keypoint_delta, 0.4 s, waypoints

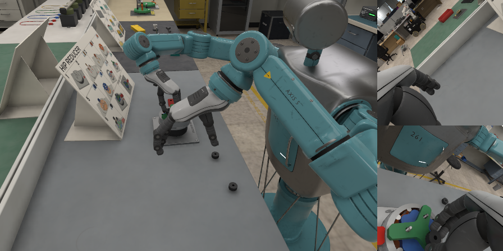R -52 461 728, 0 100 0, 83 0 -56, 18, tips 15 29 125, 24 63 126, 6 62 125. L 9 348 418, -1 100 0, 99 1 17, 96, tips 15 12 123, 21 -106 124, 4 -106 125. Base. Camera 1409, 2 58 81, 100 -3 0

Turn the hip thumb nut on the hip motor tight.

R499501499525499501474500505t503522492i498490496m500492495 L500500500 B500500500
